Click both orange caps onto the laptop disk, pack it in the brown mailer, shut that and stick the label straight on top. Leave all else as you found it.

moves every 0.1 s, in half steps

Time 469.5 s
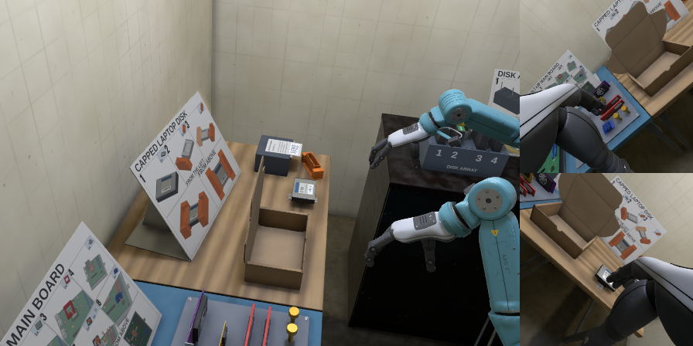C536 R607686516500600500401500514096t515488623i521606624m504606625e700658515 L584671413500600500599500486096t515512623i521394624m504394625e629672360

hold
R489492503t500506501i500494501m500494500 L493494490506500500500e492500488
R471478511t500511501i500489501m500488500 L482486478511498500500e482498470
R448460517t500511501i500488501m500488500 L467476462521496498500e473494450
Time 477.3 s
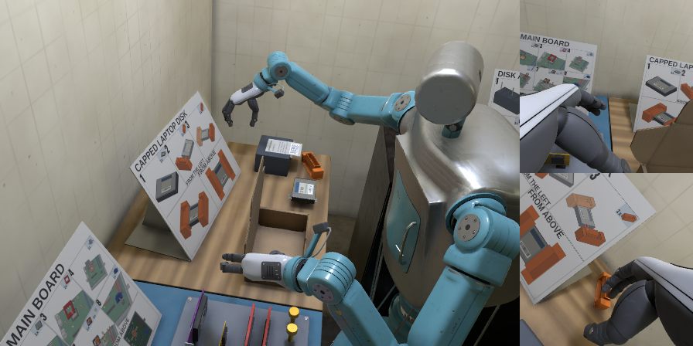C536 R500699585500600500400500496054t515512624i521581626m504581625e585687597 L512687425487563576599501516096t515512623i521394624m504394625e591710376

hold
R500500500t500498501i500504500m500501500
Rt500485500i500518497m500510499
Rt498471496i500532492m500525496
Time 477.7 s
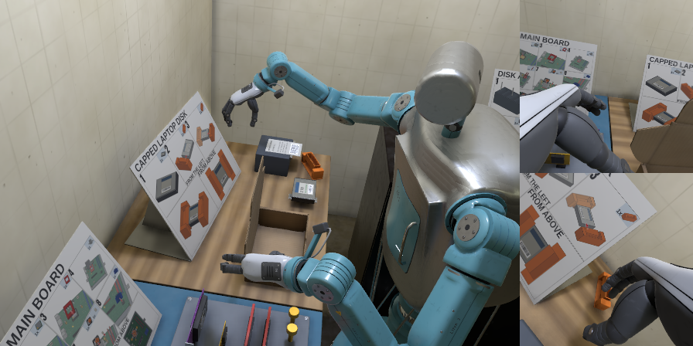C536 R500699585500600500400500496057t515511625i521583626m504582625e585687597 L512687425487563576599501516096t515512623i521394624m504394625e591710376

Rt499461487i500539485m500536490
Rt499467484m500533487
Rt501479485i500518488m500526486
hold
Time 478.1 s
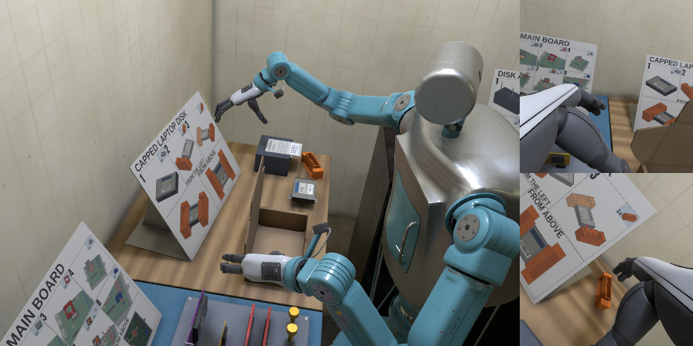C536 R500699585500600500400500496096t514468610i521625610m504623613e585687597 L512687425487563576599501516096t515512623i521394624m504394625e591710376

Rt501496496
Rt501499499i500501499m500501500
R489506503503496500500t500504504i500496504m500496504
R472516510509492503500
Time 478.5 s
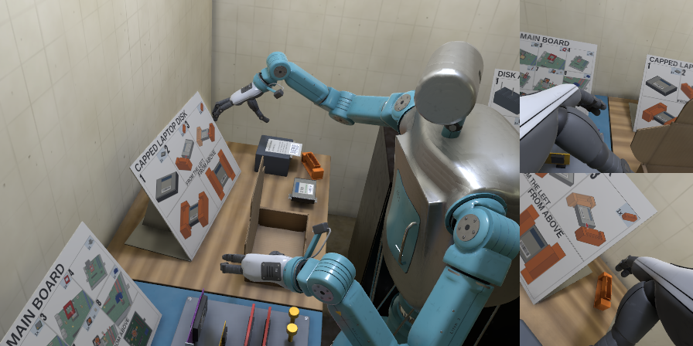C536 R499700585500600501400500495096t515465607i521628608m504629609e585687597 L512687425487563576599501516096t515512623i521394624m504394625e591710376

R454526514514486502500t500504504m500495504
R436536519520480505500t500502501i500499500m500499500
R426542518521478506500t500508504i500495502m500496501
R423544516524476506500t500501501i500501500m500499500
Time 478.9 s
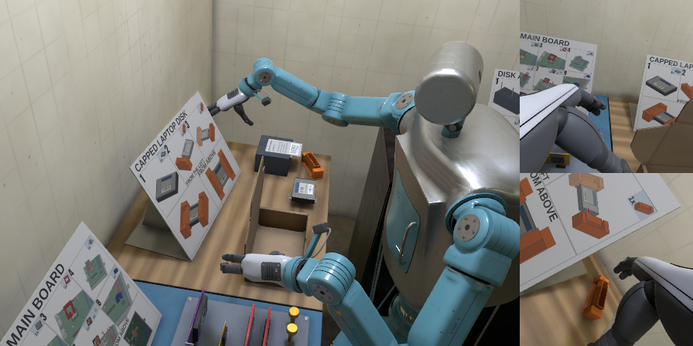C536 R487707589497599513402499482096t515470611i521624611m504625612e577687592 L512687425487563576599501516096t515512623i521394624m504394625e591710376

R423542510524476506500t500504503i500496503m500497502
R421542503524476506500t500509505i500493504m500496502
R431536498521480506500t500497499i500500501m500501501
R449528496516486504500i500503499
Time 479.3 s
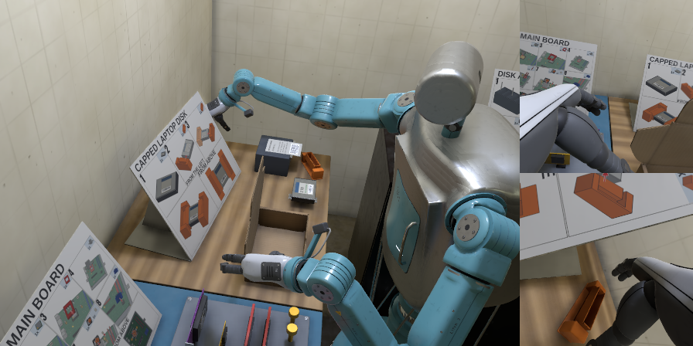C536 R471715591490595528406500466096t515476616i521619614m504621614e566685584 L512687425487563576599501516096t515512623i521394624m504394625e591710376

R470516497509492503500t500493496m500503499
hold
R497502500501498501500
hold
